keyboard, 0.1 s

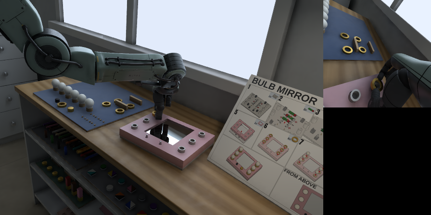R 26 455 895, -1 100 2, -5 -2 100, 16, tips 22 32 129, 23 80 131, 8 54 76, -13 51 67. Base. Camera 498, 4 43 90, 100 -9 0

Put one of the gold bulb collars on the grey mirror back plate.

> d1 f1 x15
